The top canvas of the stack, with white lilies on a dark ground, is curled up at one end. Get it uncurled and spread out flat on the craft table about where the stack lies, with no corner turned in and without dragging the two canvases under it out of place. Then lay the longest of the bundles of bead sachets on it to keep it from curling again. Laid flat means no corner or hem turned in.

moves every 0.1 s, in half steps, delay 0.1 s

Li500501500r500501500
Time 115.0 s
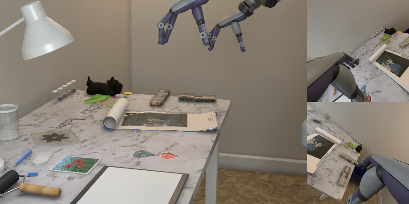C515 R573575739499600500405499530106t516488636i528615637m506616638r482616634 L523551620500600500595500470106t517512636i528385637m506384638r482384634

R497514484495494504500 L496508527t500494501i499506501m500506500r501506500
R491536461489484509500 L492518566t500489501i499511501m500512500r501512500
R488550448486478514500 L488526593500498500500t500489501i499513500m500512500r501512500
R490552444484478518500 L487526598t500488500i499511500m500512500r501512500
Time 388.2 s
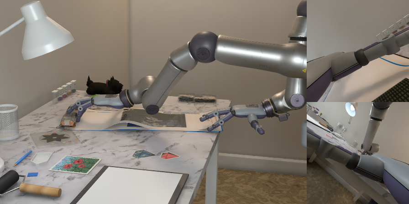C515 R564636650452588503413452507106t634501535i529623634m505658622r479651616 L446635679454588510588547491106t634498535i528392638m506354629r484398633

hold
hold
hold
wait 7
L494508499
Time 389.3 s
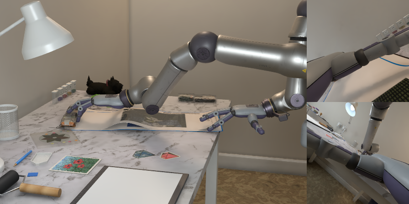C515 R564636650452588503413452507106t634501535i529623634m506658622r479651616 L446635679454588510588547491106t634498535i528392638m505354629r484398633

L490508500
L487508500
L487508500
L487508500
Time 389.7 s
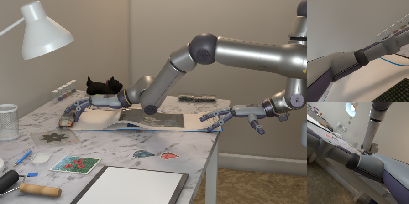C515 R564636650452588503413452507106t634501535i529623634m506658622r479651616 L444635679454588509588547491106t634498535i528392638m506354629r484398633

L490508500
L490508500
L487508500
L487508500
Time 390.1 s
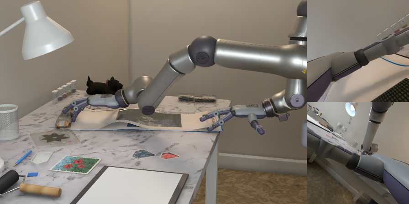C515 R564636650452588503413452507106t634501535i529623634m505658622r479651616 L441635679454588509588547491106t634498535i528392638m505355630r484398633

L490508500
L490508500
L490508500
L493508501
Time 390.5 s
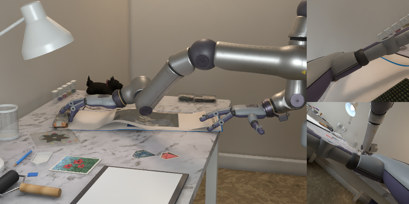C515 R564636650452588503413452507106t634501535i529623634m505658622r479651616 L439635679454588509588547491106t634498535i528392638m505355630r484398633

hold
hold
hold
hold
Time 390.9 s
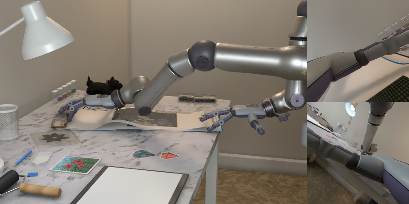C515 R564636650452588503413452507106t634501535i529623634m506658622r479651616 L439635679454588509588547491106t634498535i528392638m506355630r484397633

hold
hold
hold
hold
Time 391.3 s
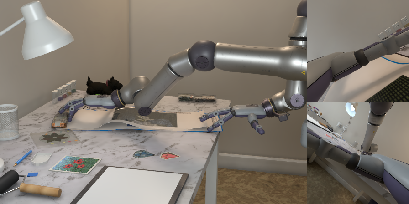C515 R564636650452588503413452507106t634501535i529623634m506658622r479651616 L439635679454588509588547491106t634498535i528392638m505355630r484397633

hold
hold
hold
hold
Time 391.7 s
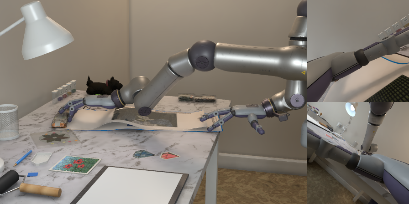C515 R564636650452588503413452507106t634501535i529623634m506658622r479651616 L439635679454588509588547491106t634498535i528392638m505355630r484397633

hold
hold
hold
hold
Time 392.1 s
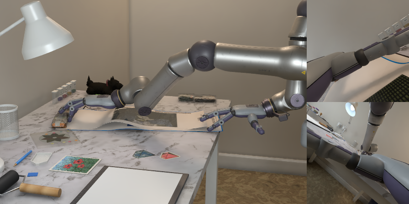C515 R564636650452588503413452507106t634501535i529623634m506658622r479651616 L439635679454588509588547491106t634498535i528392638m505355630r484397633

hold
hold
hold
hold
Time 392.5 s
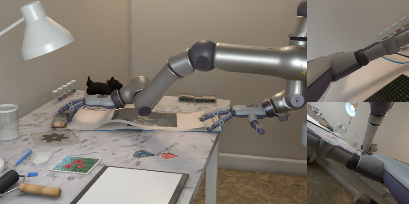C515 R564636650452588503413452507106t634501535i529623634m505658622r479651616 L439635679454588509588547491106t634498535i528392638m505355630r484397633

hold
hold
hold
hold
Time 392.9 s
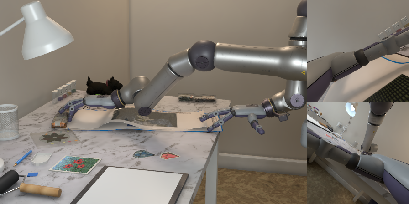C515 R564636650452588503413452507106t634501535i529623634m505658622r479651616 L439635679454588509588547491106t634498535i528392638m505355630r484397633

hold
hold
hold
hold
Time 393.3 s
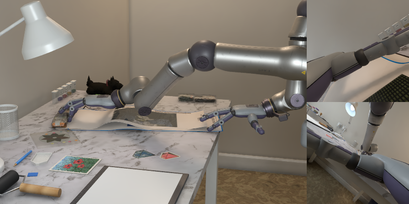C515 R564636650452588503413452507106t634501535i529623634m506658622r479651616 L439635679454588509588547491106t634498535i528392638m505355630r484397633

hold
hold
hold
hold
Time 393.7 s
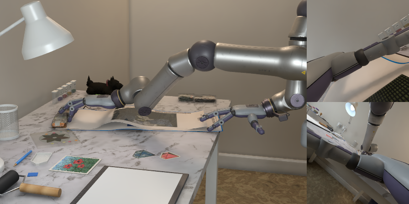C515 R564636650452588503413452507106t634501535i529623634m506658622r479651616 L439635679454588509588547491106t634498535i528392638m505355630r484397633

hold
hold
hold
hold
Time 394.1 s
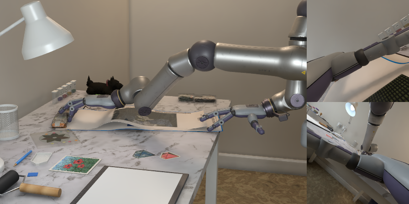C515 R564636650452588503413452507106t634501535i529623634m506658622r479651616 L439635679454588509588547491106t634498535i528392638m505355630r484397633

hold
hold
hold
hold
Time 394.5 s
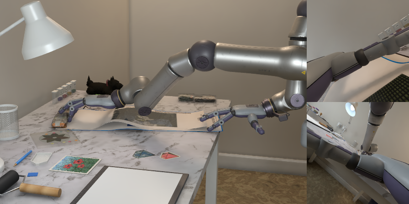C515 R564636650452588503413452507106t634501535i529623634m506658622r479651616 L439635679454588509588547491106t634498535i528392638m505355630r484397633

hold
hold
hold
hold
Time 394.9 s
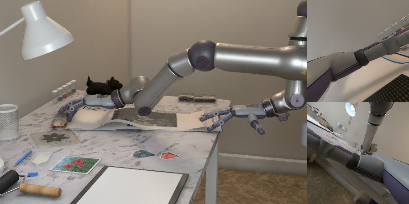C515 R564636650452588503413452507106t634501535i529623634m506658622r479651616 L439635679454588509588547491106t634498535i528392638m506355630r484397633

hold
hold
hold
hold
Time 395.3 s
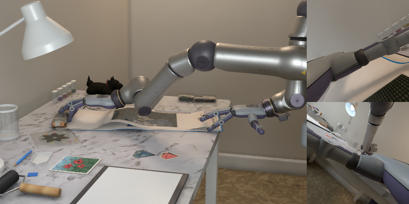C515 R564636650452588503413452507106t634501535i529623634m506658622r479651616 L439635679454588509588547491106t634498535i528392638m505355630r484397633

hold
hold
hold
hold
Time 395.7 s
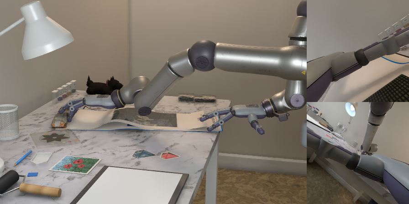C515 R564636650452588503413452507106t634501535i529623634m505658622r479651616 L439635679454588509588547491106t634498535i528392638m505355630r484397633

hold
hold
hold
hold
